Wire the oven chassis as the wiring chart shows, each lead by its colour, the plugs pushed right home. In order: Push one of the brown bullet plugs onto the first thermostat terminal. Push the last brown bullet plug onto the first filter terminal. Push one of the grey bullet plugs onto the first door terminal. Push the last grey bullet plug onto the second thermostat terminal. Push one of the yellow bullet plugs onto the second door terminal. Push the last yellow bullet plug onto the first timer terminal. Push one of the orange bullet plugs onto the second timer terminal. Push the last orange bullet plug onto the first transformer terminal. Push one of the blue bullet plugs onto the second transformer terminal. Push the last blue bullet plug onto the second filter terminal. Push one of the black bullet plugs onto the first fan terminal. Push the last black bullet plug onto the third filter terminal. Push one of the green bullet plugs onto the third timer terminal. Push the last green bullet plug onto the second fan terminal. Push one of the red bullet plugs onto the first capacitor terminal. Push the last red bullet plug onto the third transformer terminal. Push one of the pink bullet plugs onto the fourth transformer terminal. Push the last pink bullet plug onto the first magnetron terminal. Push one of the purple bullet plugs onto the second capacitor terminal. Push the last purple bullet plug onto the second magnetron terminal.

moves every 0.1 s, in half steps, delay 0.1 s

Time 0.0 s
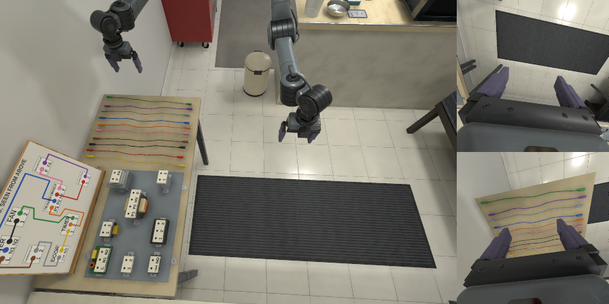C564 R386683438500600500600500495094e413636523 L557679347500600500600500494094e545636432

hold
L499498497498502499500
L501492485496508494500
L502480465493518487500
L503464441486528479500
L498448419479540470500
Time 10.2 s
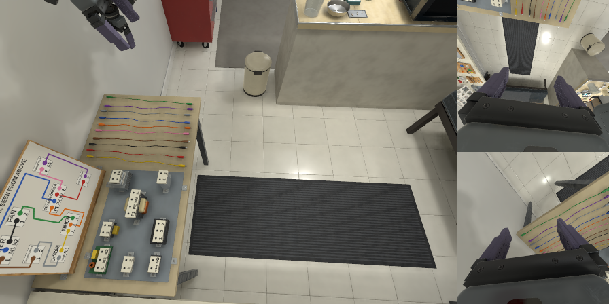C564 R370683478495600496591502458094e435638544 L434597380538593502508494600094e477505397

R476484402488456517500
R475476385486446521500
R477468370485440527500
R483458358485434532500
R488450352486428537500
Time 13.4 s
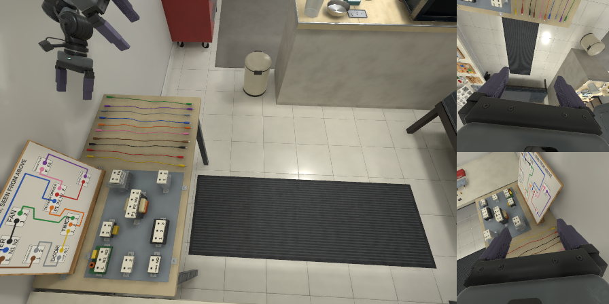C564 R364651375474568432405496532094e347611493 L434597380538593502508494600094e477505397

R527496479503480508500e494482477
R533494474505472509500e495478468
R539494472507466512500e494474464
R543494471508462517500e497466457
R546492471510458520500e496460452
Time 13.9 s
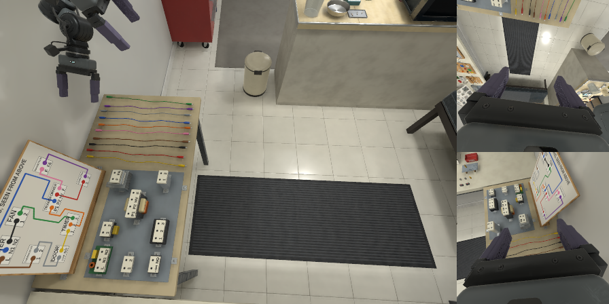C564 R372650369483570430401488511094e345607487 L434597380538593502508494600094e477505397

R544492475513454523500e495452448
R541492478514450524500e496444447
R534494481515448526500e499436447
R523492487518448529500e501428446
R511490494520448532500e503424449
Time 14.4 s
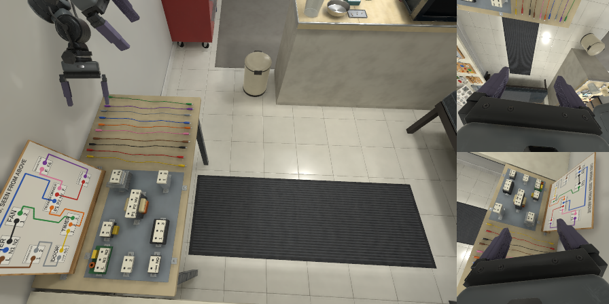C564 R383648362498576435412468465094e344593472 L434597380538593502508494600094e477505397

R494488499522450534500e509416450
R480482503523454535500e509410457
R463476508524458537500e515408460
R449466512526462536500e517406466
R437456517527466535500e522404473
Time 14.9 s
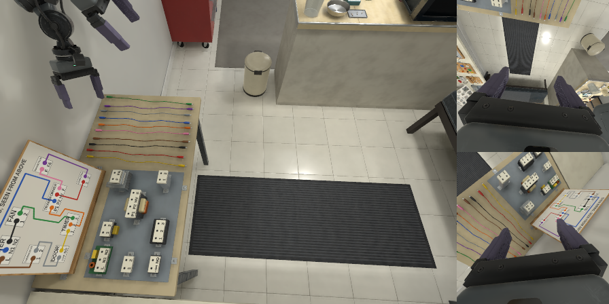C564 R379643363496589454456457421094e348564458 L434597380538593502508494600094e477505397

R426446520529472533500e527406476
R420438522528478532500e529412482
R419428523525482529500e530414489
R421422526523488525500e530416496
R427418527521492524500e531424501
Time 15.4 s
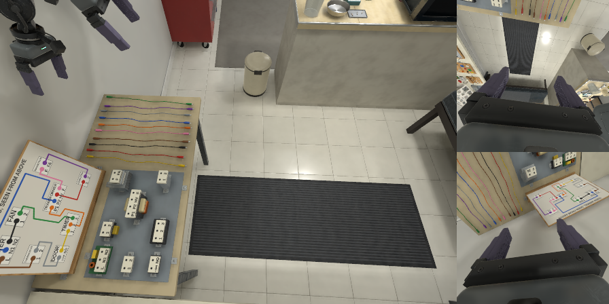C564 R360628368479594472486469406094e353544455 L434597380538593502508494600094e477505397

R434420526519494521500e531434501
R441422526515498519500e528442503
R450428524512500516500e525450506
R460438521510500510500e522460505
R470450516506500508500e517470505
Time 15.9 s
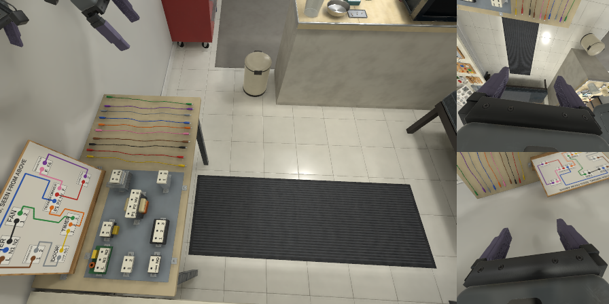C564 R341604376462592487495484401094e362524457 L434597380538593502508494600094e477505397

R480464513505502506500e514478504
R489478509504502505500
hold
hold
R500500500
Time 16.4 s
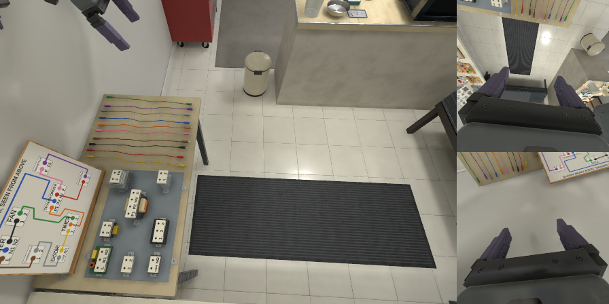C564 R337597379458590490495487401094e364521457 L434597380538593502508494600094e477505397

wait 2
R500506500 L500504500
R500512500e500512500 L500512500e500512500
R500518500e500520500 L500518500e501520502
R500524500e501526502 L500524500e500526503
R502528499e500530500 L500528500e500530500
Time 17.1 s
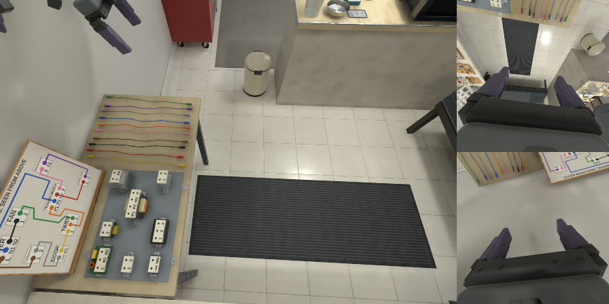C564 R337601379458590490495487401094e364523457 L434600380538593502508494600094e477508397

R500536500e500536500 L500536500e500536500
R500542500e500540500 L500542500e500540500
R500548500e498542501 L500548500e500544497
R500548500e497544500 L500548500e499544496
R500546500e497542500 L500546500e500542497
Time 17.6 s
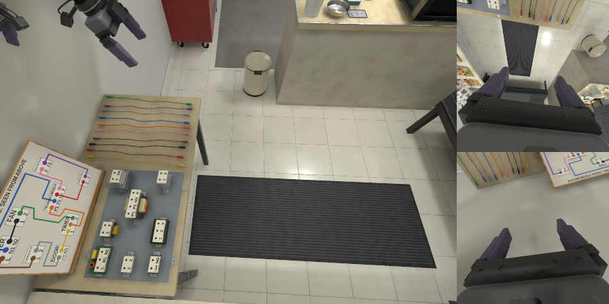C564 R337612379458590490495487401094e364533457 L434611380538593502508494600094e477518396

R500540500e500540500 L500540500e502540499
R500540500e500540500 L500540500e502540499
R500540500e500540500 L500540500e500540500
R500542500e500540500 L500542500e500540500
R500538500e500538500 L500538500e500538500
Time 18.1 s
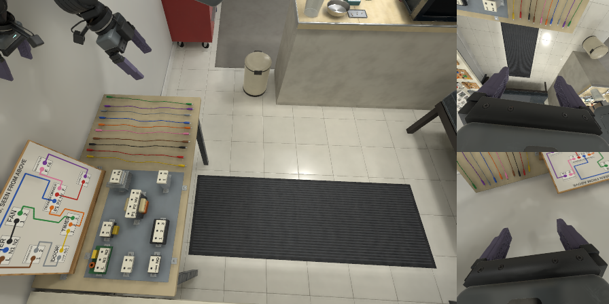C564 R337624379458590490495487401094e363545457 L434623380538593502508494600094e477529396

R500534500e500536500 L500536500e500538500
R500534500e501536502 L500536500e501538502
R500540500e500540500 L500540500e501540502
R500544500e500542500 L500542500e500542500
R500542500e500542500 L500540500e500542500
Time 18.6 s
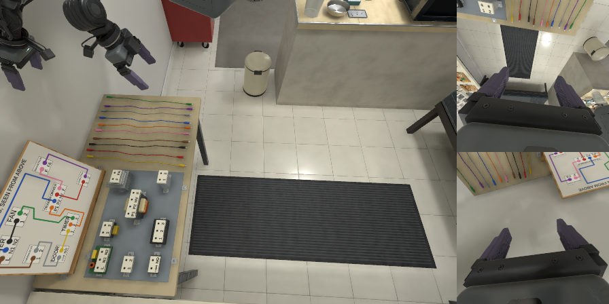C564 R337635379458590490495487401094e363556457 L434634380538593502508494600094e477540396

R500542500e498542501 L500542500e502542499
R500540500e498542501 L500542500e500540500
R500540500e500540500 L500540500e500540500
R500538500e500538500 L500538500e500538500
R500538500e500538500 L500538500e500538500
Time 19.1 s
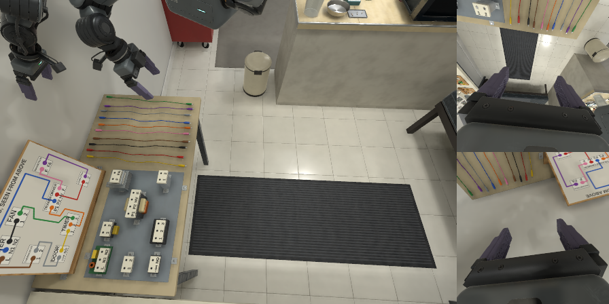C564 R337647379458590490495487401094e363569457 L434646380538593502508494600094e477554396

R500538500e500538500 L500538500e500538500
R500538500e500538500 L500538500e500538500
R500538500e500538500 L500538500e500538500
R500538500e500538500 L500538500e500538500
R500538500e500538500 L500538500e500538500
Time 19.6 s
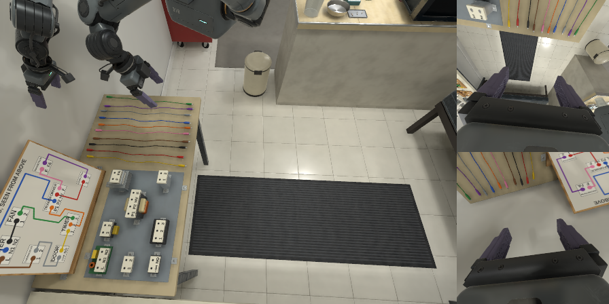C564 R337658379458590490495487401094e363580457 L434657380538593502508494600094e477565396

R500538500e500538500 L500538500e500538500
R500538500e500538500 L500536500e501538502
R500540500e500540500 L500540500e500540500
R500538500e500540500 L500538500e500540500
R500538500e500540500 L500538500e500540500
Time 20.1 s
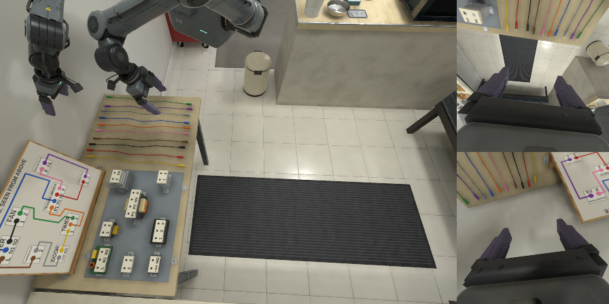C564 R337669379458590490495487401094e363591457 L434668380538593502508494600094e477575396

R500538500e500538500 L500540500e500540500
R500540500e500538500 L500540500e500540500
R500540500e500538500 L500538500e500538500
R500538500e500538500 L500538500e501538502
R500540500e500540500 L500542500e500540500
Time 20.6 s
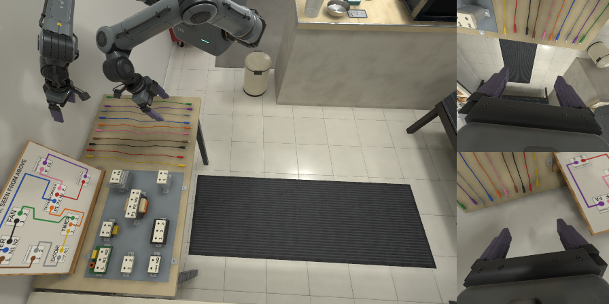C564 R337678379458590490495487401094e363600457 L434678380538593502508494600094e477584396

R500540500e500540500 L500540500e500540500
R500540500e500540500 L500540500e500540500
R500540500e500540500 L500540500e500540500
R500538500e500540500 L500538500e500540500
R500536500e500538500 L500536500e501538502
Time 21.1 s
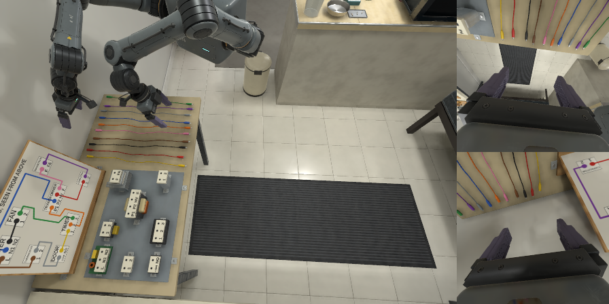C564 R337690379458590490495487401094e363611457 L434689380538593502508494600094e477595396

R500532500e501536502 L500532500e501536504
R500526500e503532500 L500526500e502532506
R500520500e501524502 L500520500e501524504
R500514500e500514500 L500514500e501514502
hold
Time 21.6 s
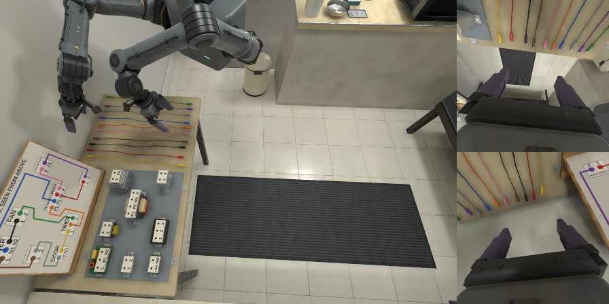C564 R337697379458590490495487401094e364621457 L434696380538593502508494600094e477605397

hold
hold
R500508500e500508500 L500508500e499508498
R500520500e500520500 L500520500e500520500
R500536500e500534500 L500536500e500534500
R500548500e497544500 L500548500e500544497
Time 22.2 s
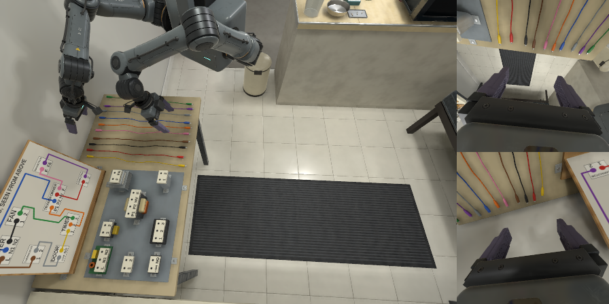C564 R337699379458590490495487401094e364623457 L434699380538593502508494600094e477607397

R500554500e497548500 L501552502e499548493
R500548500e497544500 L500546500e499544496
R500538500e500538500 L500538500e500538500
R500530500e501534502 L500532500e501534504
R500520500e504528502 L500522500e501528507
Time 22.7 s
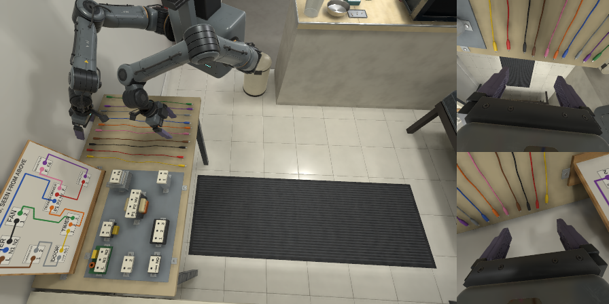C564 R337713379458590490495487401094e363636457 L434712380538593502508494600094e477621396

hold
hold
hold
hold
hold
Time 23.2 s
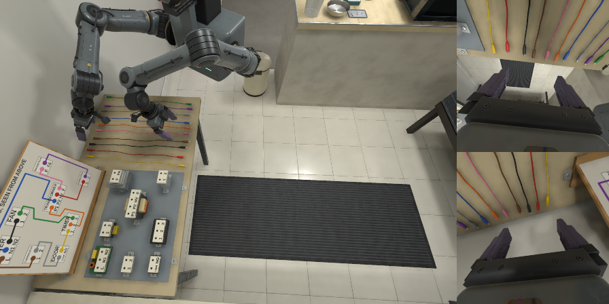C564 R337714379458590490495487401094e364638457 L434714380538593502508494600094e477622397

R493518501498496501500 L502518499e500502497
R484534502500494503460 L506536498500502500460e501504494
R474548513506494508460 L511548501500502497460e497512487
R473552524510494513460 L517554505498500494460e494520482
R478546530513498513460 L522550505493498491460
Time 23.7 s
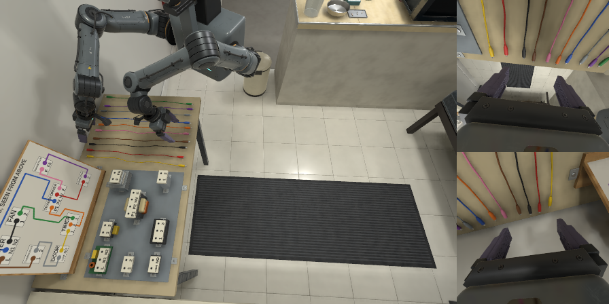C564 R333723381455589491500490400084e361641457 L435722380539592502508494599080e476625394

R483538534516504513460 L522540505490496490460
R491532525513506510461 L515534503491496492465
R497530512507504505500 L508532501
R501520504 L501520502499500498500
L498506501
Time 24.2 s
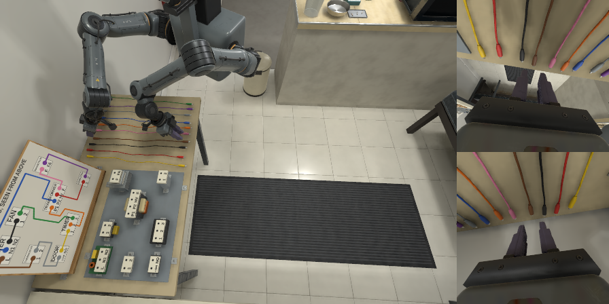C564 R330732387448585501498500400024e362645453 L440732381545589497506500600023e472629393

hold
hold
hold
hold
R496526498500504500500 L507526499500498500500
R492550496500508500500 L513550500500496500500
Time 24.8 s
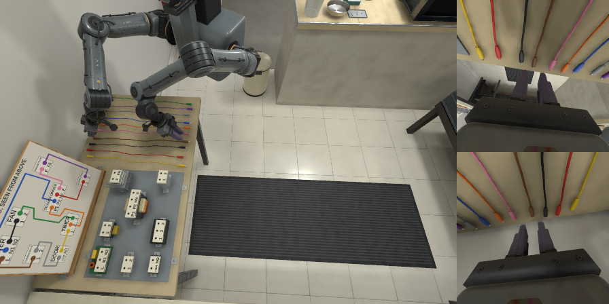C564 R330733387448585501497499400024e362647452 L439733381545589497506500600023e472631392

R493552498500506500500 L513552500
R494540499 L507540499
R494530502 L503530500
R498522501 L500522500
R500512500500500500500 L500512500
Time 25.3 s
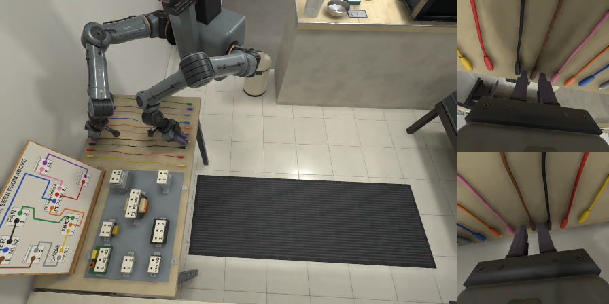C564 R328744387448585503494500400024e362653450 L442745381545589498504500600023e471637388

hold
hold
hold
R497500500500500500476 L502502499500500500477
hold
hold
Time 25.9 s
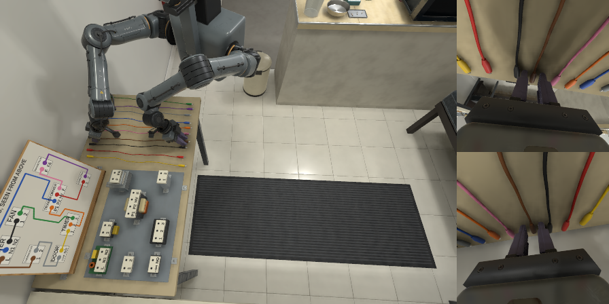C564 R328745386448585503494500400024e362654449 L442745381545589498504500600023e471637387

hold
hold
hold
hold
hold
hold
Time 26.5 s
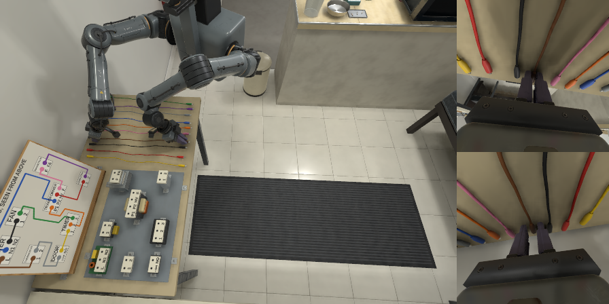C564 R328745386448585503494500400011e362654450 L442745381545589498504500600010e471637387

hold
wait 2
R503490500 L500490500
R506476501 L498476501
R509460498 L493460501
R512448496 L489446496500498500500
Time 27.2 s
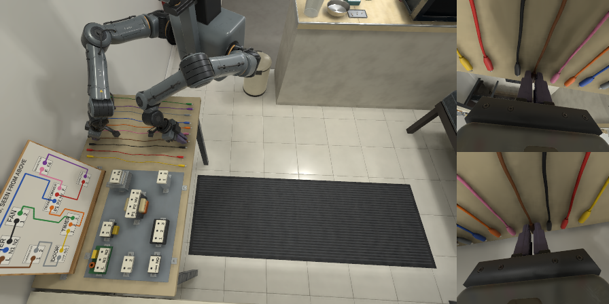C564 R329742387448585503494500400010e362651450 L442742381545589498504500600010e472634389

R516440485493506498500 L497434477501490507500
R518440471483512495500 L512430457502482516500
R523448459477514490500 L522436444505478522500
R527454453474516490500 L521446440504478525500
R528458455476518489500 L520454441503478526500e588482479
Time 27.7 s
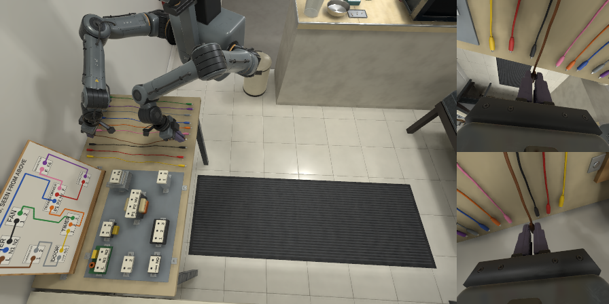C564 R333728380451587497486489402010e364645452 L443726373535593504493498600010e485627387

R533458454474518487500 L518460442501478527500
R537462453474518487500 L517466441501480527500
R540464453475518484500 L516470439502480529500e589514471
R543468454476518483500 L515472438501480530500e589526468
R545470454476518483500 L515476438498480530500e583528476
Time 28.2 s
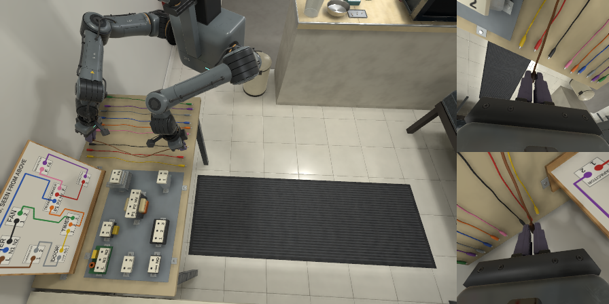C564 R344716366462591482465468412010e367643451 L448714355505599511472490596010e514627378

R551474455478518482500 L513478436498482530500e576530481
R552476456480518480500 L515480432497482528500e574540477
R556480458483518478500e520492490 L516482426495480529500
R562484459484518477500e523492490 L516484424494480528500e566544486
R566490461484520477500 L518486422493480526500e557546488
